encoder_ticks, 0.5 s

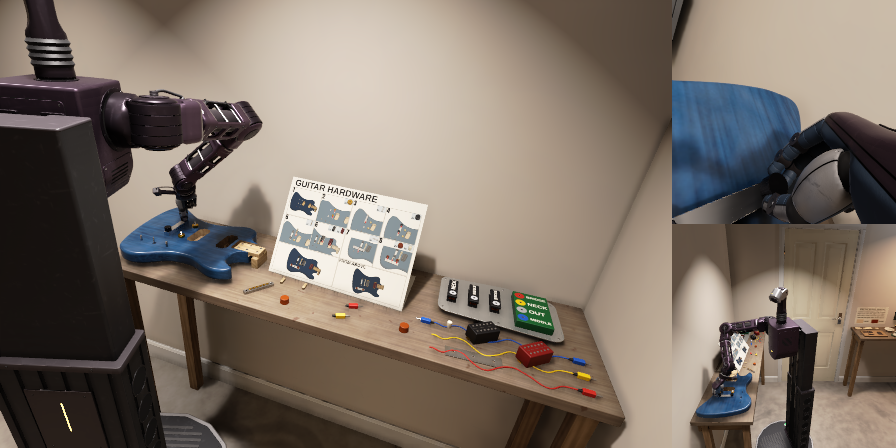R joints 85 24 -133 104 19 -47 106, 475 -34 83, 0 1 -100, 94 34 1, 12, tips 11 25 105, 20 50 105, 5 49 106, -8 34 48, -18 34 44. Torso joints 836. Base. Camera -689 -499 657, 90 -4 -44, -1 -100 7
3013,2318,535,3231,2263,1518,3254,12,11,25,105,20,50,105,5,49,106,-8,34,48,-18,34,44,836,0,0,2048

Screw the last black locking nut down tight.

2927,2243,663,3193,2436,1160,3494,0,15,45,97,18,43,102,4,39,101,-8,34,48,-18,34,44,835,0,0,2048
